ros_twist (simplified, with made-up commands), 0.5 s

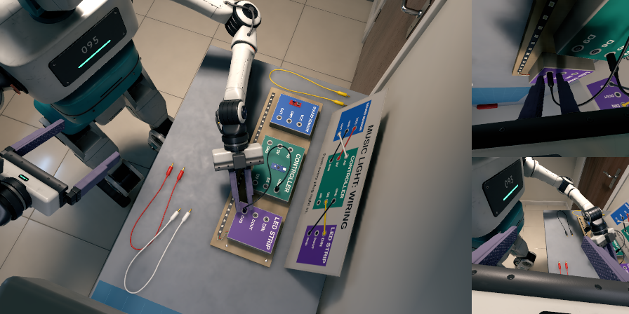R 315 -169 357, -15 86 -49, 99 16 -4, 128. L 614 -7 67, 60 -52 -60, 66 75 0, 23. Camera 732 -214 1071, -21 28 -94, 78 63 2

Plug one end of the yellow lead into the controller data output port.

right_twist: {linear: {x: 0.000, y: 0.000, z: 0.000}, angular: {x: 0.00, y: 0.00, z: 0.00}}
right_gripper: {position: 0.128}
left_twist: {linear: {x: -0.055, y: 0.129, z: 0.086}, angular: {x: 0.01, y: 0.07, z: 0.09}}
left_gripper: {position: 0.030}
